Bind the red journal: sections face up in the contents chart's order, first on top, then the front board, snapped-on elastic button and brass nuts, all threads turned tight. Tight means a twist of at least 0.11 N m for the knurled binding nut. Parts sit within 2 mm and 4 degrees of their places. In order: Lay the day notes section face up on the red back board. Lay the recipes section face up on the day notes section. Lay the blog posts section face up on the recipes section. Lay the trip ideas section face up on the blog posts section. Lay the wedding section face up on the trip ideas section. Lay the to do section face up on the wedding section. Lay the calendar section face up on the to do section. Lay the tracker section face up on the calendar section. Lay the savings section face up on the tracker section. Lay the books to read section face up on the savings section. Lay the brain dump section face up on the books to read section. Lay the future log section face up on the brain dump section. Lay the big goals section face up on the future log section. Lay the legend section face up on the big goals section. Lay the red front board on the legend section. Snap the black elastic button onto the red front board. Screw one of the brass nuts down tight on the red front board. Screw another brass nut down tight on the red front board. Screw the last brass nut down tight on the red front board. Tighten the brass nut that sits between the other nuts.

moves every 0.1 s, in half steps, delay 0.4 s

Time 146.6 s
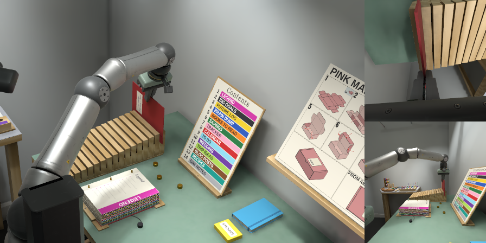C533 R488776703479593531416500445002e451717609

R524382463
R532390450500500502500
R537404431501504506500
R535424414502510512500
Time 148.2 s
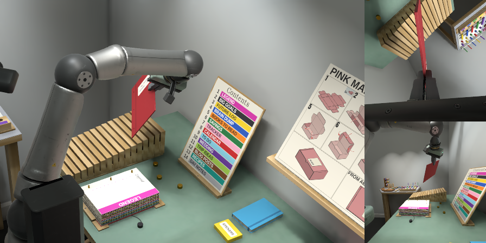C533 R491737650454566559413453485002e446678565

R477568428508534542500
R480578430508532542500
R483588437508530540500
R486596443506530537500
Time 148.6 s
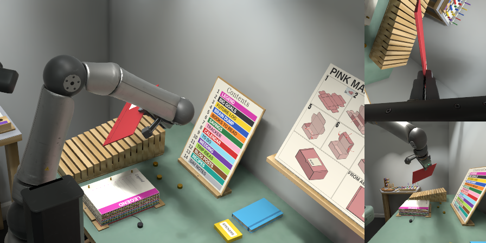C533 R485747632454545577433425504002e442674553

R487604451505528533500
R490612462506524529500
R492614474505518523500
R495612483503514519500
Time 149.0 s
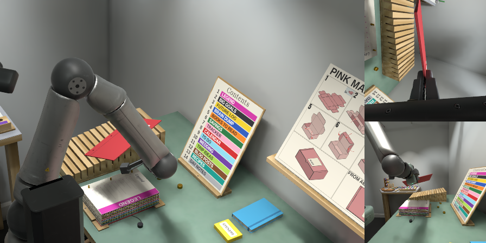C533 R480764617464526590462408511002e448676554

R497594491502508512500
R498564498501504506500
R498534500
hold
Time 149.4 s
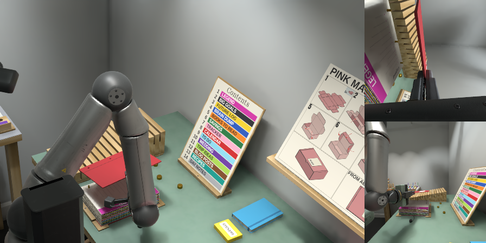C533 R478788608477515596486402512002e472692568

R500502500
hold
hold
hold
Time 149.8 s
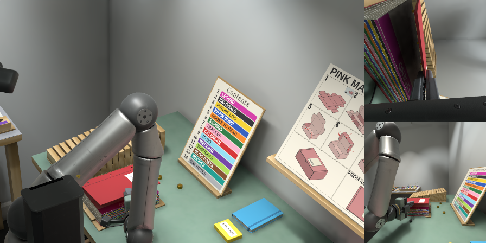C533 R477803607481513597493401511002e485709574

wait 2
R500500500
R500504500
R502508500
R502508500e509506493
R500508500e512504486
R500508500e512504486
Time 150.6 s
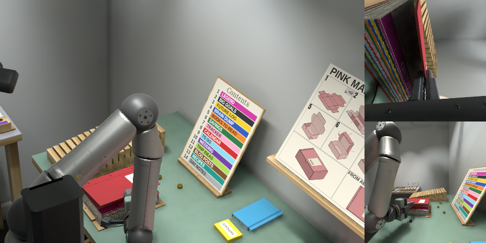C533 R477804607481513597493401512002e485709574

R500508500e510504489
Re505502495
hold
hold
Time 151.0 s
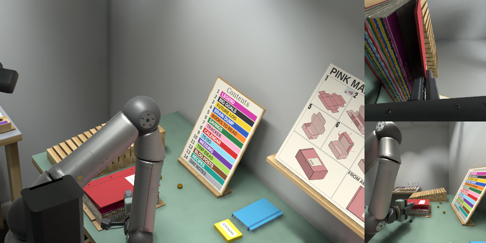C533 R477806607481513597493401511002e487711573

R500500500500500500515
hold
hold
hold
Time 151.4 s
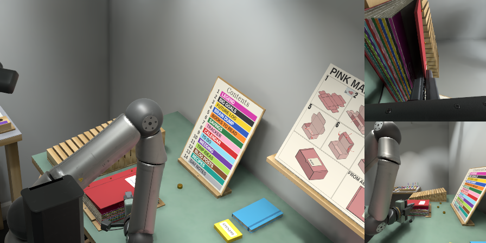C533 R477807607481513597492401512002e489711571

R502498486500500498500
R507496465499498496500
R507494453494486487500
R503492456486470472500
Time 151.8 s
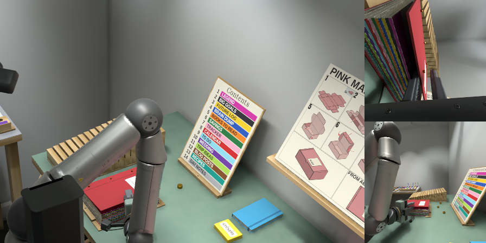C533 R477807607481513597492401512017e489711571

R499492467482458459500
R497494479479450452500
R500498486476446448500
R504500488476446448500
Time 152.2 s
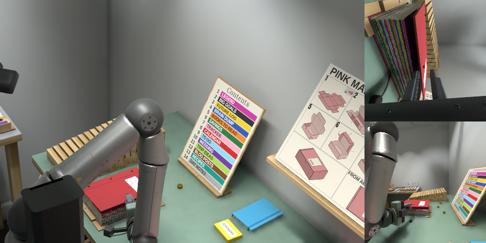C533 R478806599475518595484402514017e489709568

R507504491476448448500
R511506494476446448500
R511506494476446448500
R515506494478448448500
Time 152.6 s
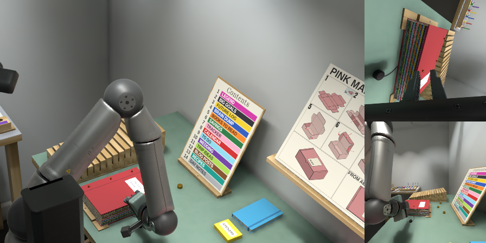C533 R478805594454547575443419515017e475696569

R517506495478448448500
R519508495476446448500
R519510495476446448500
R519512497476448448500
